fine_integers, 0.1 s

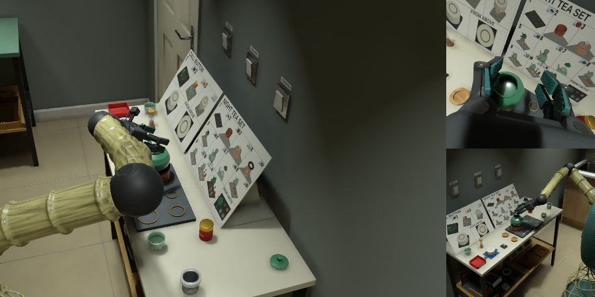R 752 -35 198, 83 8 -55, 9 -100 -1, 74. Base. Camera 125 -1215 1099, 51 65 -57, 82 -57 7
75152,-3512,19821,-27215,-1138,-14703,7442,0,0,0

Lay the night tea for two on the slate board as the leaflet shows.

73648,-8410,19920,-27525,-502,-14710,7442,4,2,1
